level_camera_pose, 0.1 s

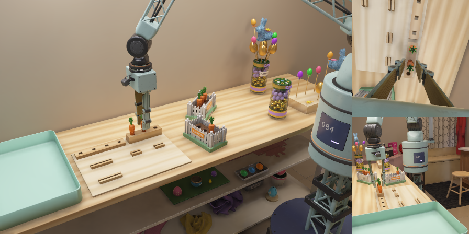R -142 697 1231, -1 100 0, -50 0 87, 40. Base. Camera 1543, 0 48 88, 100 0 0
R464674558499600500450500587040 B500500500

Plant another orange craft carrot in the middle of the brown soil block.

R464674558499600500450500587018
